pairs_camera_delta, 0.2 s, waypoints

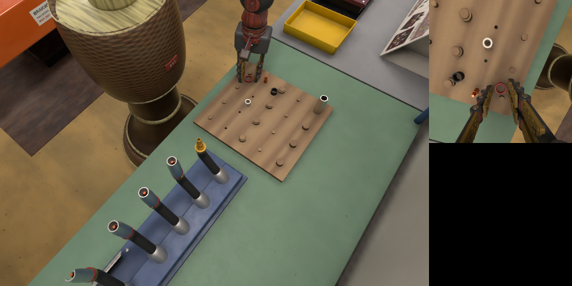R 110 -216 868, 5 44 90, -96 -24 17, 34. Camera 711, -5 -44 -90

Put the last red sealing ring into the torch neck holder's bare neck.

position x=-1 y=+0 z=+1 rotation rx=+0.1 ry=-0.1 rz=+0.0 grip=-13
